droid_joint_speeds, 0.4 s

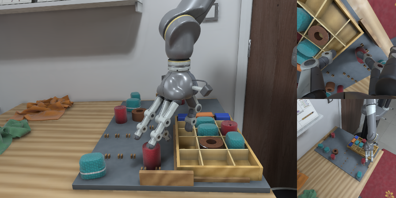R joints -16 48 26 91 -42 54 -12, 570 335 126, 2 0 -100, 64 77 2, 62, tips 0 -44 176, 30 124 157, 0 42 178, -30 125 157. Torso joints 810. Camera 504 932 423, 23 -92 -31, -97 -22 -6

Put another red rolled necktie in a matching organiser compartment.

[-0.02, 0.43, 0.08, -0.79, -0.15, 0.47, -1.01, 0.59, 0.000, 0.000, 0.000, 0.000, 0.000, 0.000, 0.000, 0.000, 0.000, 0.000, 0.000, 0.000, 0.000]
